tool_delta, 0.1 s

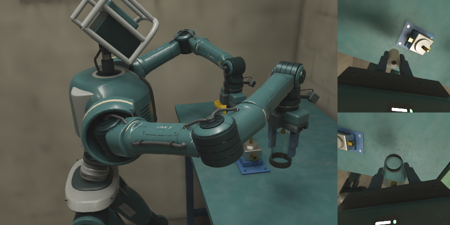R 286 470 762, 1 100 0, 55 -1 -83, 55. L 207 538 1068, -1 100 -1, 28 -1 -96, 29. Base. Camera 670, -2 42 91, 100 5 0

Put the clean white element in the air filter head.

R500500500500500500490 L516547484500501500471 B500500500
